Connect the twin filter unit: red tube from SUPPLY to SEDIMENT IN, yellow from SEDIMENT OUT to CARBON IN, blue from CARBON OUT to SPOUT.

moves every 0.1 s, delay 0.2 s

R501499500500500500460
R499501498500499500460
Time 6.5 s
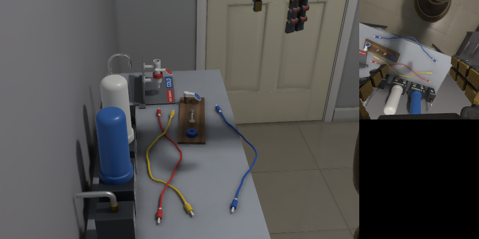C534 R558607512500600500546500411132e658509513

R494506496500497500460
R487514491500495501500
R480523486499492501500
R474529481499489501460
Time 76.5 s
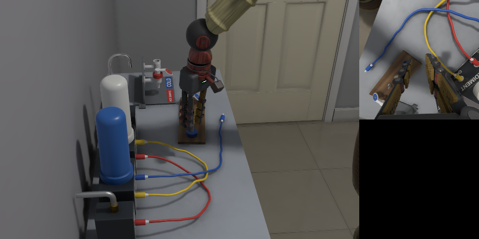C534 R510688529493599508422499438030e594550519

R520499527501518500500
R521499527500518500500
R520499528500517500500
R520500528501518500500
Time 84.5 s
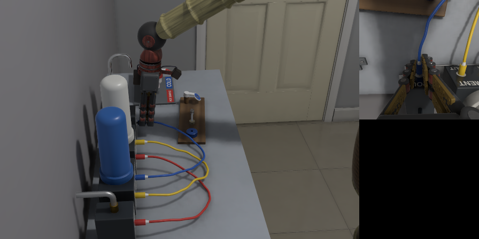C534 R473701549490599499510500400013e573584533

R486495499500500505500
R485495499
R487495500
R492495500501500503500
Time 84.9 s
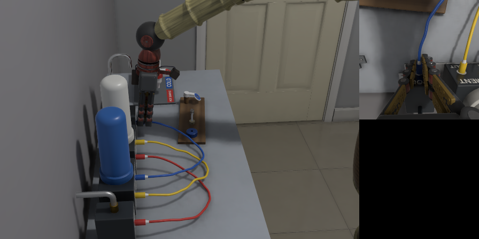C534 R472701549489599498510500400014e572586534

R496496500501500502500
R500497500501500501500
R503497500500500500500
R504497500500500499500
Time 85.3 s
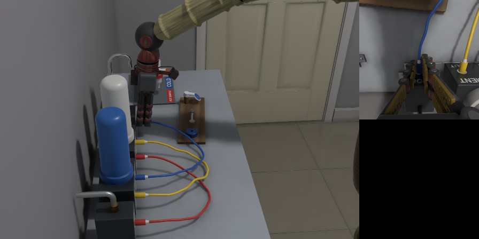C534 R471701549489599499510500401013e572587533

hold
hold
hold
hold
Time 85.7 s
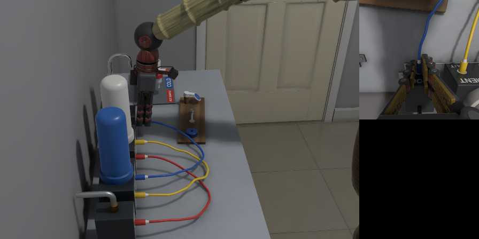C534 R471701549490599499510500401013e572585533

R504498500500500500517
hold
hold
hold
hold
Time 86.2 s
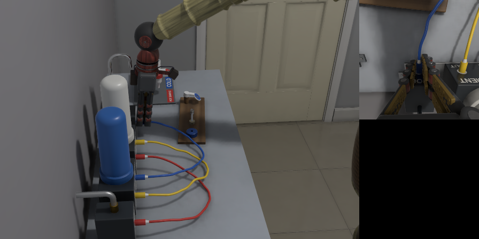C534 R471701549489599499511500401013e572585533

hold
hold
hold
R502495499
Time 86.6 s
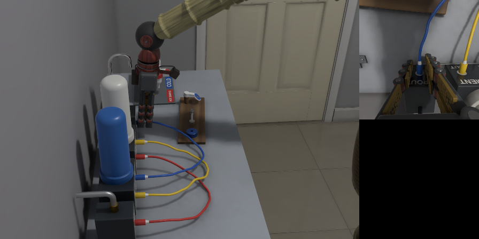C534 R472701549490599499510500401030e572585533

R505488499
R509478500
R514466501
R522461501500500500530
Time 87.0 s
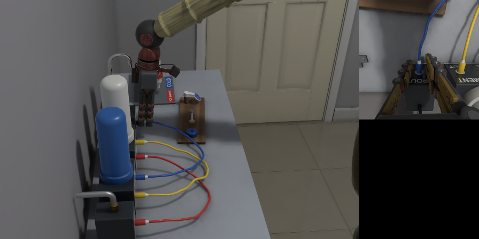C534 R473699549490599499510500401030e573583533

R531461502
R538465502
R541467503
R541470503
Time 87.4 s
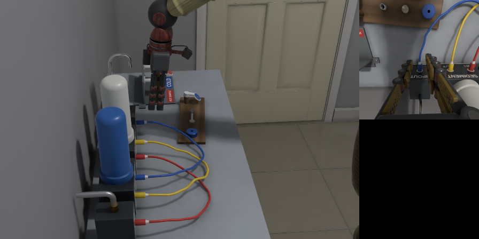C534 R485682550489599499510501401030e584562533

R539473503
R532478502
R523485501
R513491500
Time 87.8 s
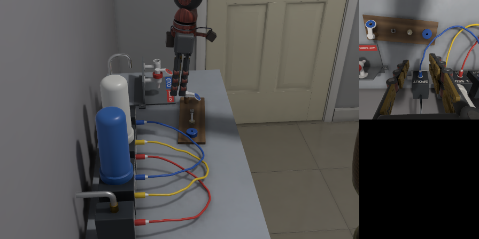C534 R500671552489599499510500401051e594549533

hold
hold
hold
R502497500
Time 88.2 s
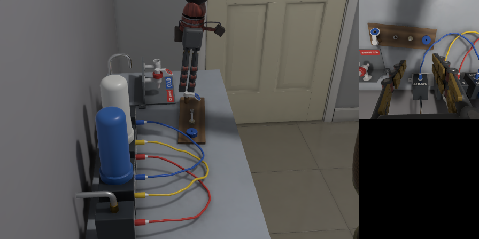C534 R504669552490599499510500401060e599545533

hold
hold
R502497500
hold
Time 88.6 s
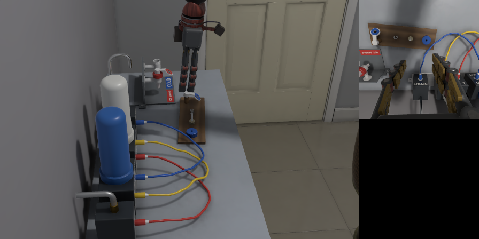C534 R504669552490599499510500401060e599544533

hold
hold
hold
hold
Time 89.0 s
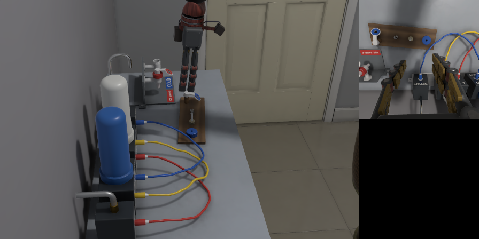C534 R504668552490599499510500401060e599544533

hold
hold
hold
hold
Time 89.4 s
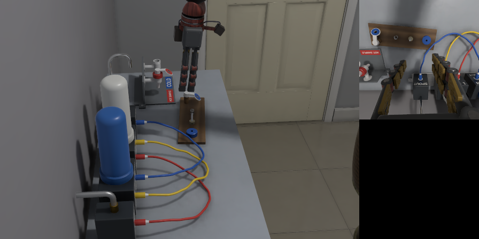C534 R504668552490599499510500401060e599544533

hold
hold
hold
hold
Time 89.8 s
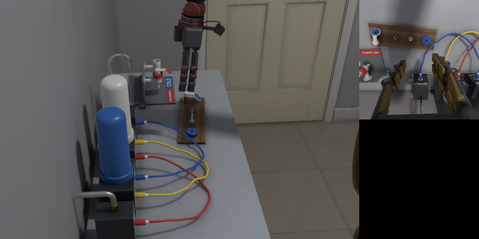C534 R504668552490599499510500401060e599544533

done
